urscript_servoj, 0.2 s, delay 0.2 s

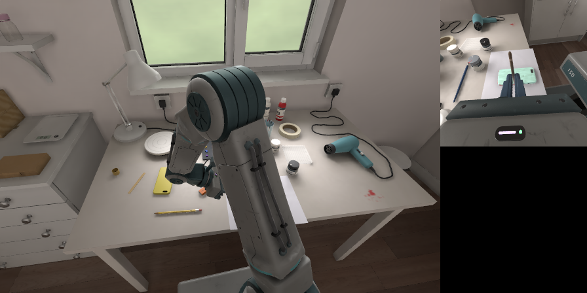R joints -19 29 9 127 -51 79 -19, 393 -12 857, -9 -86 -50, -100 10 1, 5. Torso joints 403. Base. Head -11 42. Camera 5 134 1421, 72 -14 -67, -20 -98 0
servoj([-0.3302, 0.4987, 0.1657, 2.2095, -0.8908, 1.3703, -0.3354])
rq_move(243)
set_torso([0.403])
set_base([0.000, 0.000, 0.0000])
set_head([-0.1967, 0.7396])

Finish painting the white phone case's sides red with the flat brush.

servoj([-0.3171, 0.4795, 0.1681, 2.2191, -0.8883, 1.3473, -0.3465])
rq_move(254)
set_base([0.000, 0.000, -0.0004])
